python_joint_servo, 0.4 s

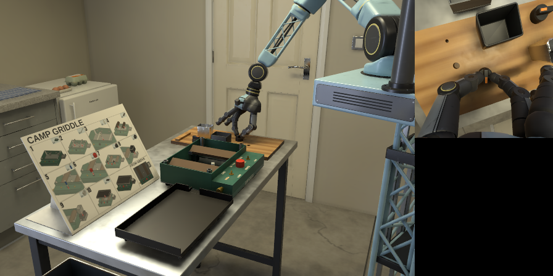R joints 37 63 36 110 -54 19 31, 677 -14 53, 10 26 -96, 99 2 11, 11, tips 0 -12 175, 30 119 162, 0 22 179, -30 118 162. Torso joints 701. Base. Camera -452 1228 611, 70 -64 -33, -68 -74 -1
arm.servo_j([0.649, 1.102, 0.626, 1.918, -0.943, 0.336, 0.549])
arm.gripper.move(0.011)
arm.move_thumb(0.000, -0.012, 0.175)
arm.move_index(0.030, 0.119, 0.162)
arm.move_middle(0.000, 0.022, 0.179)
arm.move_ring(-0.030, 0.118, 0.162)
torso.move(0.701)
base.move(0.000, 0.000, 0.000)

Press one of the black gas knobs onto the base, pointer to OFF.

arm.servo_j([0.680, 1.070, 0.670, 1.941, -0.943, 0.369, 0.557])
arm.gripper.move(0.000)
arm.move_thumb(0.000, -0.008, 0.173)
arm.move_index(0.030, 0.106, 0.170)
arm.move_middle(0.000, 0.009, 0.174)
arm.move_ring(-0.030, 0.106, 0.170)
